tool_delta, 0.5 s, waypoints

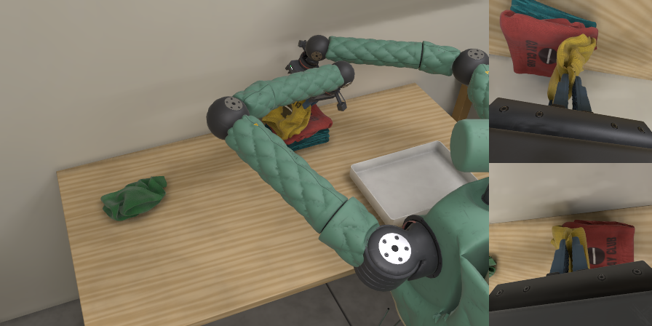R 163 1178 1680, -40 89 23, 84 25 49, 8. L 217 1179 1556, -43 84 33, -83 -22 -52, 8. Base. Camera 1389, 0 68 73, 100 1 0

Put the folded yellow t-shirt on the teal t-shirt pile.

R484566529513500499499 L522435526487500500497 B500500500
